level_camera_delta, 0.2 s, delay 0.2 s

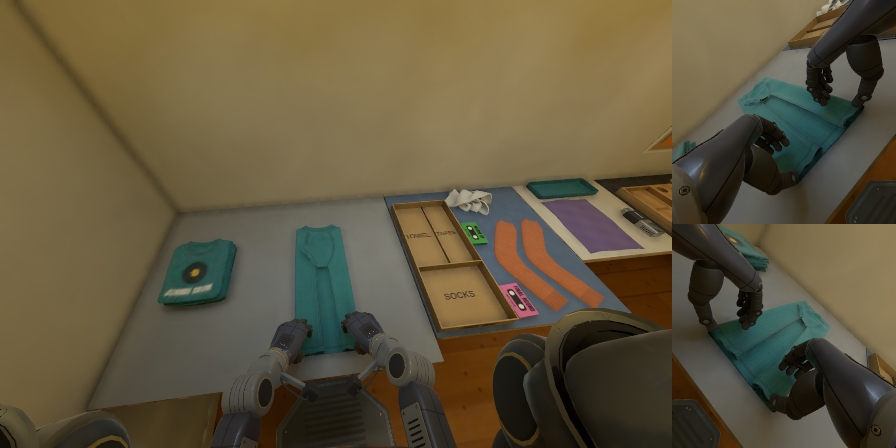R 45 692 169, -14 99 4, -46 -10 88, 37, tips 15 21 124, 21 73 125, 4 73 125, -13 73 121, -28 75 109. L -88 692 154, 13 99 8, -23 11 -97, 37, tips 15 -21 124, 21 -73 125, 4 -73 125, -12 -73 122, -28 -76 109. Base. Camera 740, 0 76 65, 100 0 0

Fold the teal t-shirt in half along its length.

R501507500500500500499t500500500i500500499m500500500r500500500l500500500 L499506500500500500499t500500500i500500500m500500500r500500500l500500500
